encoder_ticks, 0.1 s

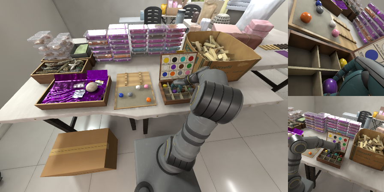R joints 26 10 -10 109 44 62 -101, 428 -126 26, 0 0 -100, 72 70 0, 19, tips 14 17 105, 13 59 106, 6 38 53. Torso joints 309. Base. Camera 15 148 526, 62 -9 -78, -14 -99 0
2340,2161,1936,3285,2551,2755,895,19,14,17,105,13,59,106,6,38,53,309,0,0,2048

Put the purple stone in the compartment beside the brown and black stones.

2341,2162,1936,3289,2552,2752,892,20,14,16,105,13,59,106,6,38,53,309,0,0,2048
